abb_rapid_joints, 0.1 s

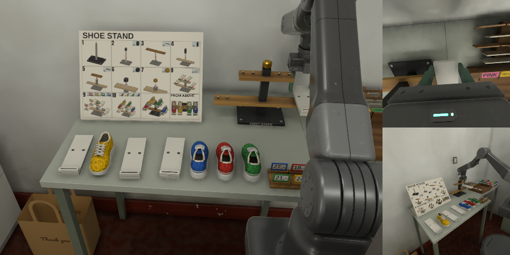R joints 3 64 49 0 66 -2, 736 -96 91, 0 0 -100, -1 -100 0, 57. Torso joints 453. Base. Camera -324 223 687, 80 5 -60, 6 -100 0
MoveAbsJ [2.6,64.4,49.0,-0.1,66.5,-1.9], vmax, fine, tool0;
g_MoveTo 57.0;
Set_torso [453.1];
Set_base [0.0,0.0,0.0];

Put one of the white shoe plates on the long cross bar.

MoveAbsJ [2.5,64.7,49.3,-0.2,65.9,-1.9], vmax, fine, tool0;
g_MoveTo 45.8;
Set_base [-0.1,0.0,0.0];
